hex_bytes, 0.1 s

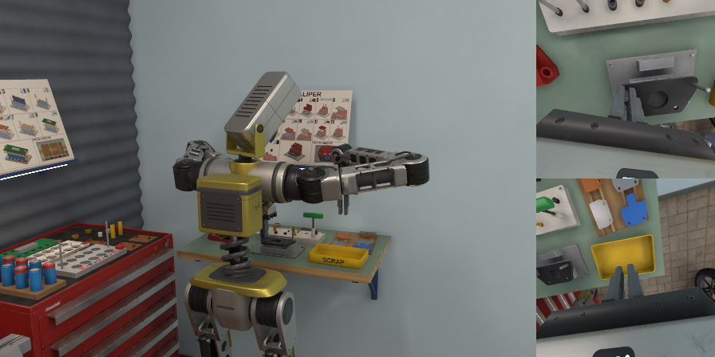R 257 469 1743, 5 99 13, 93 0 -37, 9. L -24 589 1870, 9 99 10, 74 0 -67, 6. Base. Camera 651, 0 20 98, 100 1 0

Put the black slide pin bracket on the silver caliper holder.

800800800800800800EA67FB80081E800800800FFF800800800
